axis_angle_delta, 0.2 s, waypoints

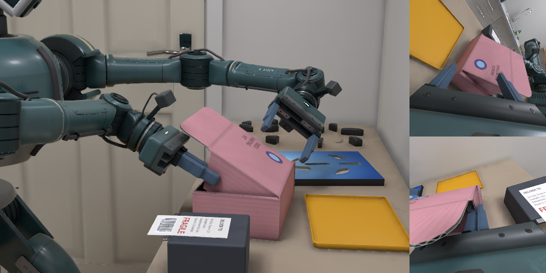R 514 -91 102, 88 7 -48, 9 -100 2, 2. L 597 138 117, -9 -90 -43, -75 -23 62, 92. Base. Camera 810 -1018 411, -31 92 -24, 95 32 0

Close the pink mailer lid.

right position: 0.0 0.0 -0.1; rotation: -0.31 0.60 0.74 0.3; gripper: 0.4
left position: 0.3 -0.3 0.1; rotation: -0.83 0.07 -0.56 2.6
base: 0.0 0.0 0.0
